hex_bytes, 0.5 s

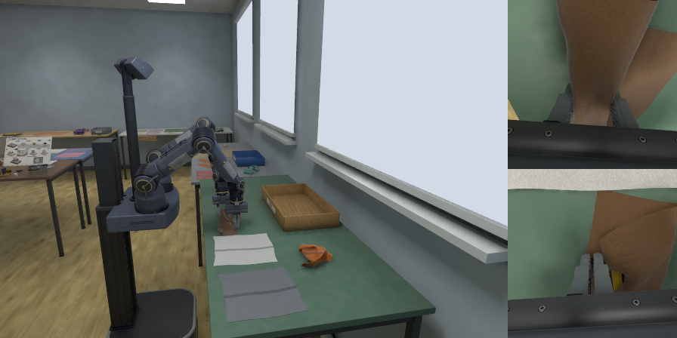R -88 670 1451, 0 100 0, -98 0 -18, 4. L -161 671 1559, 10 96 -27, 98 -5 18, 40. Base. Camera 688, 0 25 97, 100 0 0

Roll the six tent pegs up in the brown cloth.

806802834800800800F01800800800800800800AB1800800800
